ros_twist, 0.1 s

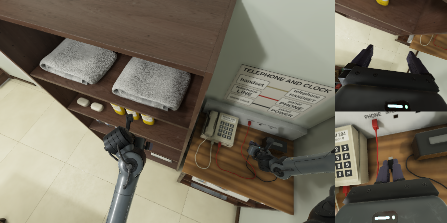R 231 -611 855, 46 -49 -74, -73 -68 0, 15. L 458 -19 1106, 15 -23 -96, -65 -76 8, 94. Base. Camera 218 -30 1773, 43 -23 -88, -47 -88 0

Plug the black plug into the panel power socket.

right_twist: {linear: {x: -0.043, y: -0.197, z: 0.085}, angular: {x: -0.01, y: 0.01, z: -0.09}}
right_gripper: {position: 0.000}
left_twist: {linear: {x: 0.000, y: 0.000, z: 0.000}, angular: {x: 0.00, y: 0.00, z: 0.00}}
left_gripper: {position: 0.094}
cmd_vel: {linear: {x: 0.000, y: 0.000}, angular: {z: 0.00}}
